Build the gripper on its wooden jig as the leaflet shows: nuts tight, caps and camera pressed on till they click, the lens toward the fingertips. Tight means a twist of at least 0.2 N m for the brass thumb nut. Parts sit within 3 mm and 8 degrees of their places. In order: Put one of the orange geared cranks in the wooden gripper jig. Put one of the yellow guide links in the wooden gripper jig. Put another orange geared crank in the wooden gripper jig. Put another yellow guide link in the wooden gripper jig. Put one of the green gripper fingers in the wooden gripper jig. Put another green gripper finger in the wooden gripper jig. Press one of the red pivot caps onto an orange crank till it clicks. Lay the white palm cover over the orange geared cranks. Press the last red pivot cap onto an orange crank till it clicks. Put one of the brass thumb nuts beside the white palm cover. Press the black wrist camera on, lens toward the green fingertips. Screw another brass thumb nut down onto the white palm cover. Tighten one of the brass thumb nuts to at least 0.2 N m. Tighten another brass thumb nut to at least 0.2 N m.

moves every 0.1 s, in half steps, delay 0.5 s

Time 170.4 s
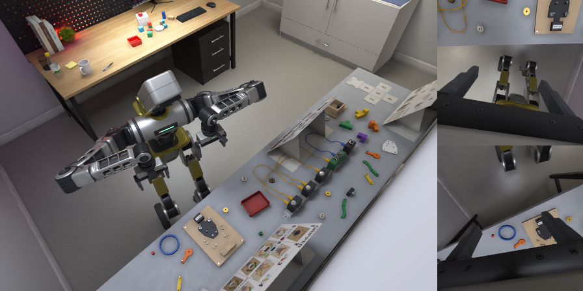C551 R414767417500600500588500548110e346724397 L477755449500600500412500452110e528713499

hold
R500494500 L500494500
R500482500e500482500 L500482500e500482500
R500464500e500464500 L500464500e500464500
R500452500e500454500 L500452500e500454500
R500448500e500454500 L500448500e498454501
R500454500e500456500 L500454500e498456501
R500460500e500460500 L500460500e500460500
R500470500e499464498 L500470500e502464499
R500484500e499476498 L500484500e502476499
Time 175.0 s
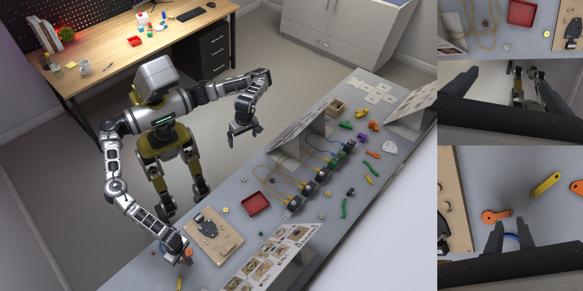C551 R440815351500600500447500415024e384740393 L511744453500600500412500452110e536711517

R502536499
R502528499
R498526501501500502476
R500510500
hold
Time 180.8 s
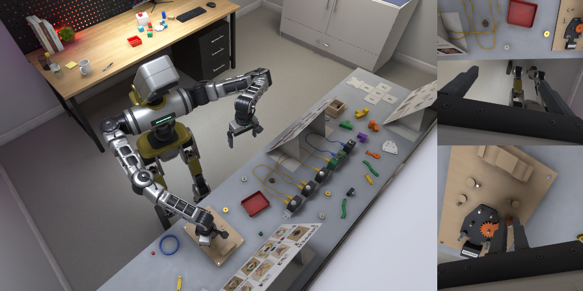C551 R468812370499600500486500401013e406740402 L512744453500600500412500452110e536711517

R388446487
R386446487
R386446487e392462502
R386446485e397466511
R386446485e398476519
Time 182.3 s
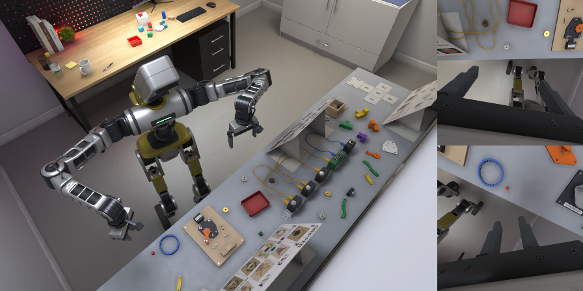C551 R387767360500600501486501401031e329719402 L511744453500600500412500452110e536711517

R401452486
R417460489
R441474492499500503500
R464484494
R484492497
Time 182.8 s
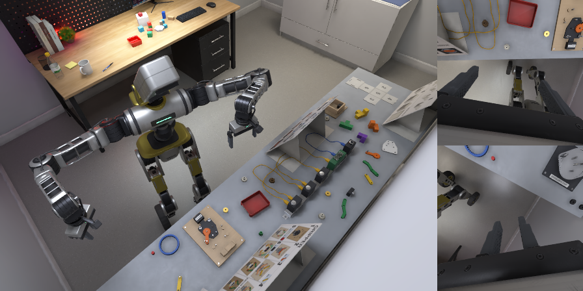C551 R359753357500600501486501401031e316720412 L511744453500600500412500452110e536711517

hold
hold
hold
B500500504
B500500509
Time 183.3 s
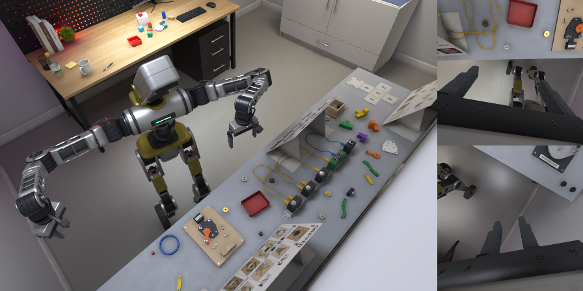C551 R342745355500600500486500401031e314720414 L511744453500600500412500452110e536711517

B500500516
B500500522
R502500499 B500500528
B500500534
L501500502 B500500540
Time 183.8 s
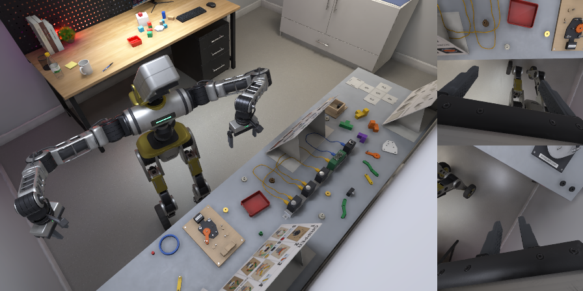C551 R345745354500600500488500401031e315720413 L512744455500600500413500450110e536711519

B500500546
B500500551
R502500499 B500500555
B500500560
B500500565
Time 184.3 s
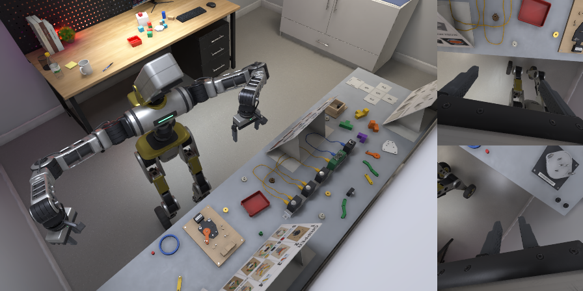C551 R364745347500600500500500400031e326719403 L518744468500600500420500440110e534711533

B500500569
L501500502 B500500572
B500500575
B500500578
B500500581
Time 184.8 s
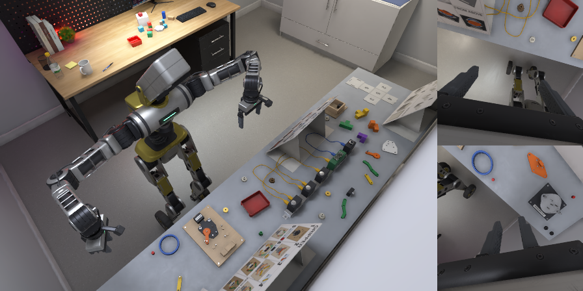C551 R401745340499600500523500403031e349719387 L522744493500600500436500424110e524711559

B500500583
R501500502500498500500 B500500584
B500500585
B500500585
R500498500 B500500586
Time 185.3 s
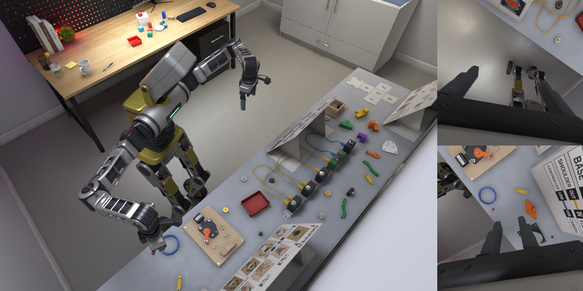C551 R448745345499600500550500413031e385719374 L520744526500600500460500408110e503711589

B500500585
B500500584
B500500583
B500500581
B500500579
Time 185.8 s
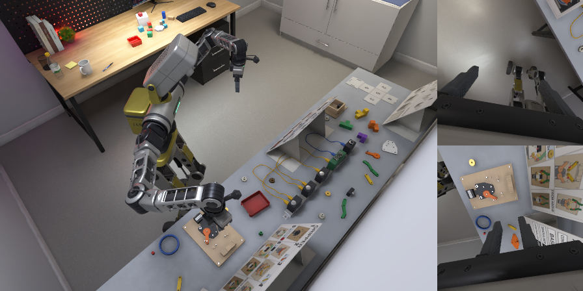C551 R491745362499600500573501432031e427719373 L509744557500600500488500401110e471711614

B500500576
B500500573
B500500570
B500500566
R499500498 B500500561
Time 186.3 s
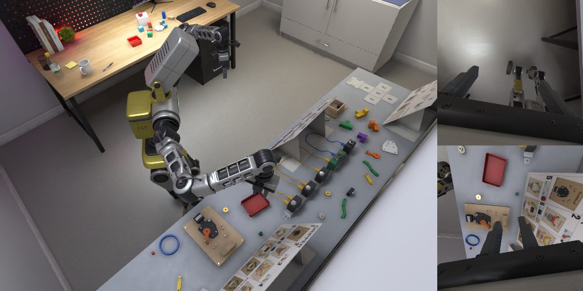C551 R534745398499600500592501460031e465719384 L485744587500600500522500402110e434711628

B500500556
B500500552
L502500499 B500500547
B500500541
B500500535
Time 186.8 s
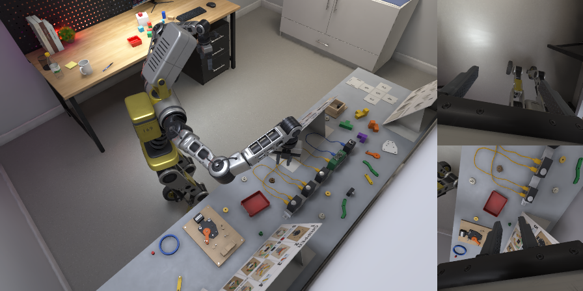C551 R556745431499600499599501484031e494719402 L462744603500600500546500411110e401711630

B500500529
R499500498 B500500523
R499500498502502499500 B500500517
R500500496 L502500499 B500500511
B500500505
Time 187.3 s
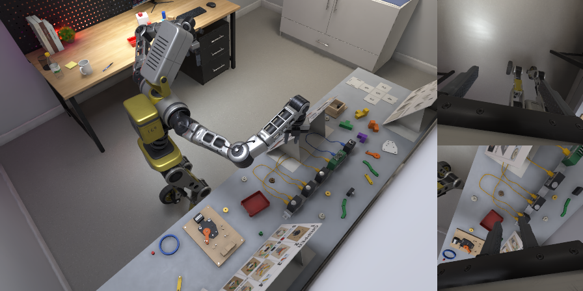C551 R565745454500600499600500499031e509719418 L447744609500600500558500419110e380711626

B505500501
B514500500
B525500500
B535500500
B544500500
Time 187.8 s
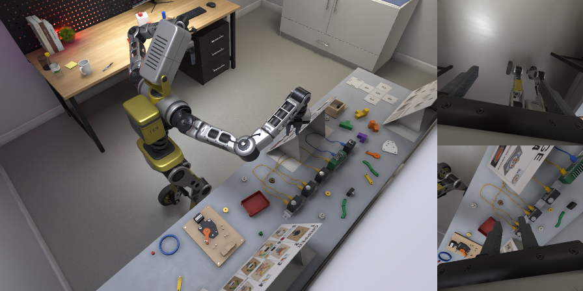C551 R567745462500600500600500504031e514720423 L441744611500600500563500422110e373711624

R501502502 B551500501
B558500501
B563500500
B566500500
B568500500
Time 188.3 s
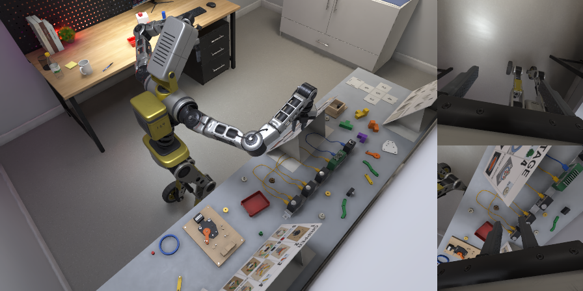C551 R578745471500600500600500504031e525720432 L452744620500600500563500422110e385711634

B568500500
B565500500
B561500500
B556500501
B550500501
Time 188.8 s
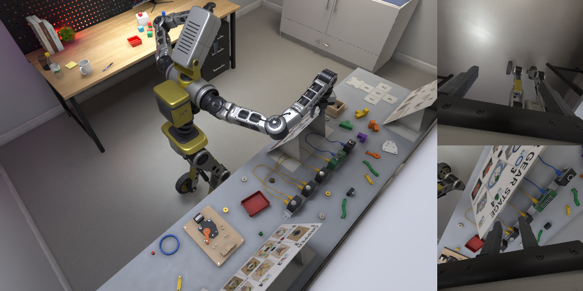C551 R608745495500600500600500504031e552720454 L482744644500600500563500422110e411711655

B542500500
B532500500
B522500500
B512500500
B506500497
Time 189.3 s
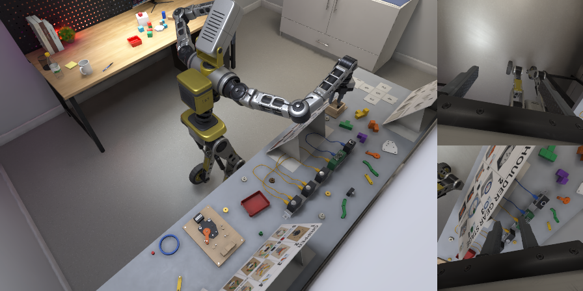C551 R630746514500600500600500504031e577720474 L504744662500600500563500422110e436711675

B510500488
B522500475
R504502500 B535499462
L507502502 B546498451
R502502499 B554497442
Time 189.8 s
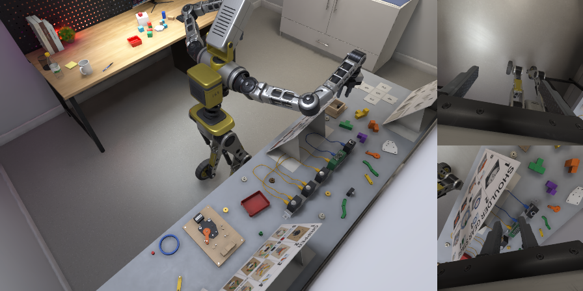C551 R638745519500600500600500503031e585720481 L513744669500600500563500422110e445711682

R501502497 L504500499 B560497435
B564496430
B565495428
B564495429
B561496432
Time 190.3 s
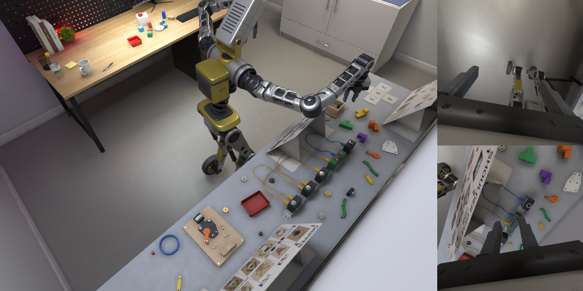C551 R646745508500600500599500489031e588720477 L544744674500600500550500414110e480711698

B557497437
B550498445
B540498455
B529499467
R496498501 L494498500 B518499480
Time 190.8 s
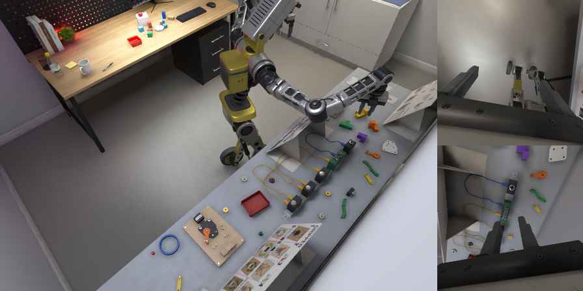C551 R656745484500600500593500463031e592720470 L602744671500600500526500403110e545711711

hold
R499498503
hold
hold
L503502501
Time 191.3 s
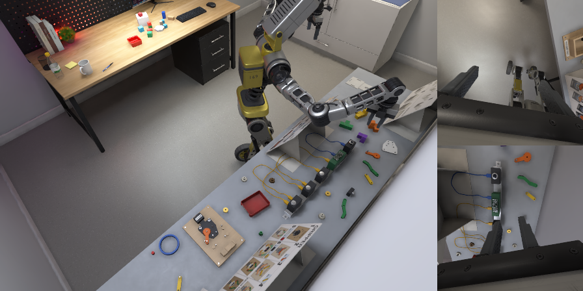C551 R659746469500600500586500449031e593720466 L634744663500600500511500401110e584711711

hold
hold
hold
R502502499500500500493
R503514497500506500500
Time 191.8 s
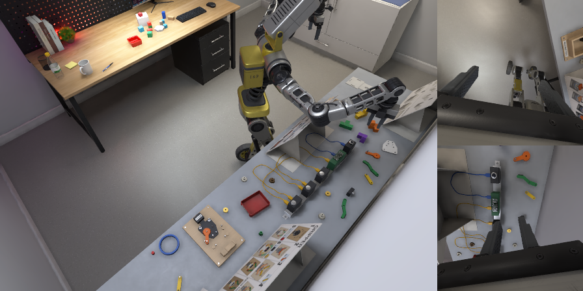C551 R659745470500600500586500449031e593720466 L633744663500600500511500401110e584711711

R506530493500512500500
R514556486500522500500
R523582481500532500500
R529604474500542500500
R531616473500546500500
R532622473499548498500
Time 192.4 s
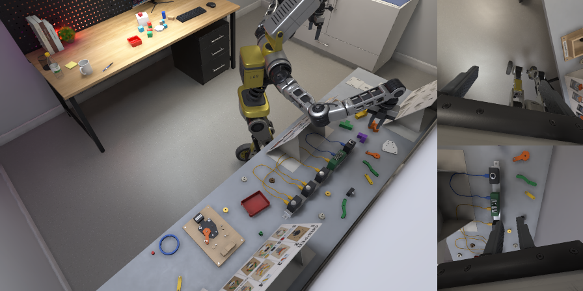C551 R660750469500600500583500444024e593721465 L633744663500600500511500401110e584711711

R532622473499550498500
R532620473499548498500
R531616473499546498500e545516522
R526602477499538498500
R522584483501528497500
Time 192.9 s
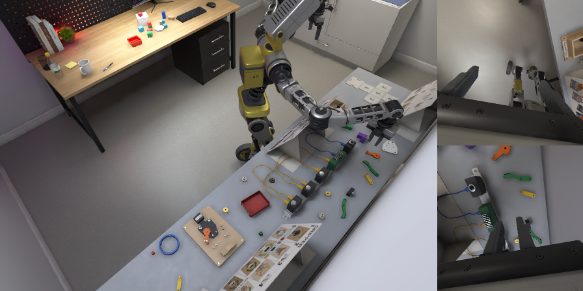C551 R667776462499600500558500418024e596726466 L634744663500600500511500401110e584711711

R512570491502516499500
R507556495499508498500
R502538499
R500522500
R500510500
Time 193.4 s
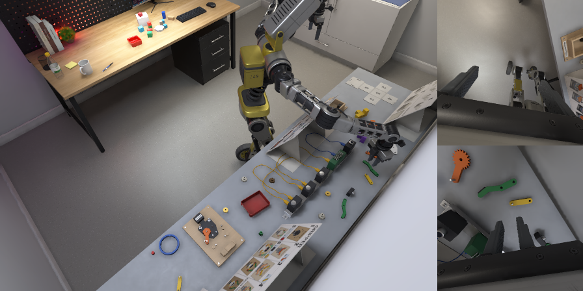C551 R674805456500600500524500403024e606731471 L634744663500600500511500401110e584711711

hold
hold
hold
R500506500
R500512500
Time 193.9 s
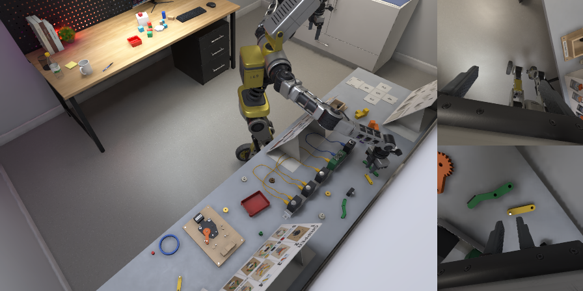C551 R675815455500600500520500402024e609735473 L634744663500600500511500401110e584711711

R502524499
R502534499
R500540500
R500538500501498502500
R500528500
R502516499500500500500
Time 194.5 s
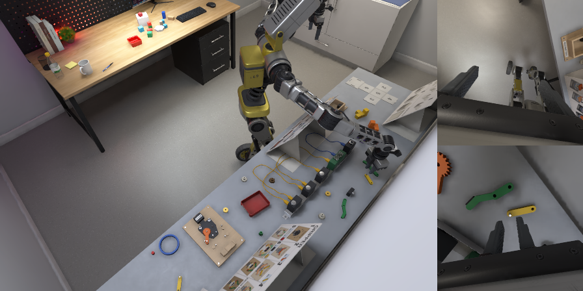C551 R675817455500600500520500402024e610736474 L633744663500600500511500401110e584711711

hold
R500502500
R500500500500500500476
hold
R500500500
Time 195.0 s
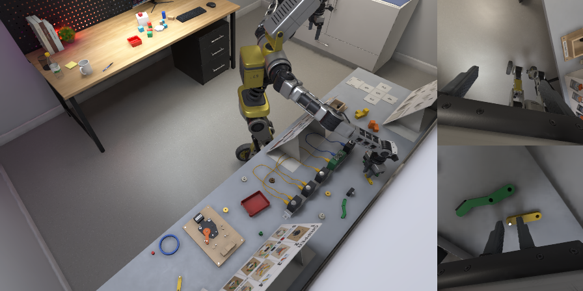C551 R675826455500600500521500402024e613741477 L634744663500600500511500401110e584711711

hold
hold
hold
R500488500
R500472500
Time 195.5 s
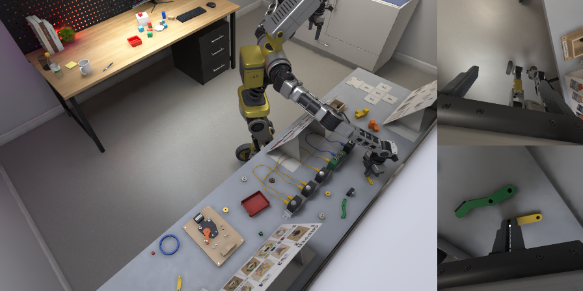C551 R676826455500600500521500402004e613741477 L634744663500600500511500401110e584711711

R498446501
R499426503
R494416517
R489416534
R481418556
R472422579
R466424592
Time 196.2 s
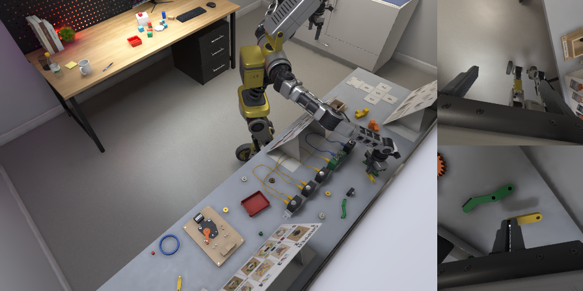C551 R675815456500600500521500402004e610736473 L634744663500600500511500401110e584711711

R466422598
R465422601
R463422601e489478498
R463422601
R463420601
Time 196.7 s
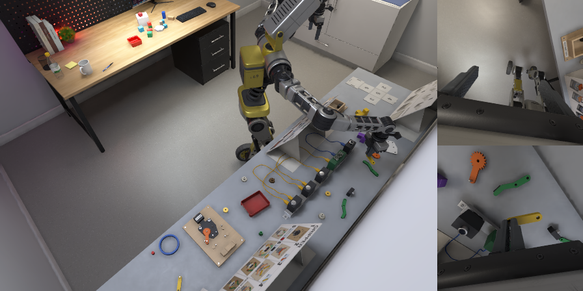C551 R670793472500600500521500402004e598728467 L633744663500600500511500401110e584711711

R466422603
R466422603
R464420603
R463422601
R467430594e538454533
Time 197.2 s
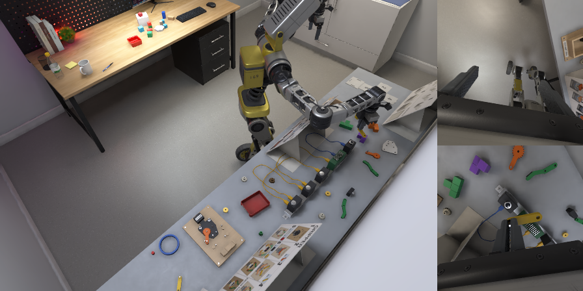C551 R659770502500600500521499402004e596723466 L634744663500600500511500401110e584711711

R473440581e534454534
R481456558e525466527
R488472537e515478518
R496488517
hold
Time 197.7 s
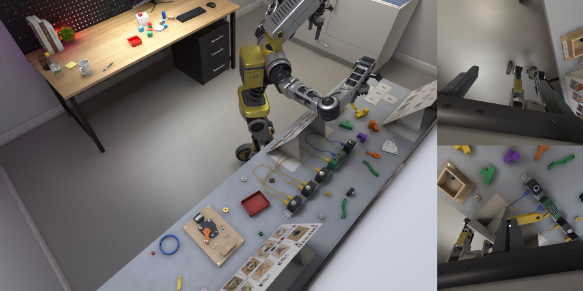C551 R651751525500600499521499402004e605714472 L634744663500600500511500401110e584711711

R500500500
R500500500
B500500499
B500500490
B500500474
